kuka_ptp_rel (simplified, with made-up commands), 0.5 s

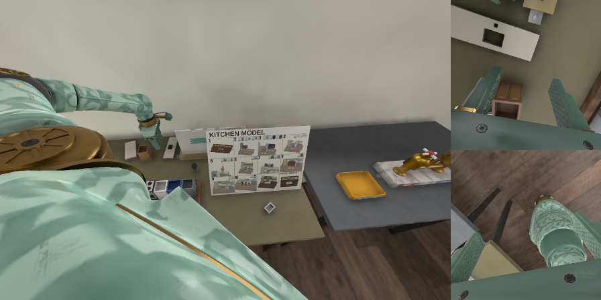R joints 112 92 -110 125 -126 110 -114, 309 -425 303, 0 0 -100, -93 -36 0, 110. L joints 78 94 -112 88 109 -63 -35, 266 615 129, 0 1 -100, -71 -70 -1, 60. Torso joints 474. Base. Head 39 50. Camera 87 48 667, 49 40 -77, 63 -77 0

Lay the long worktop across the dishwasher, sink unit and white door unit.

L: PTP_REL {A1 -5.33, A2 -11.63, A3 0.07, A4 -16.79, A5 8.74, A6 3.47, A7 36.78}
L: GRIP(63.2)
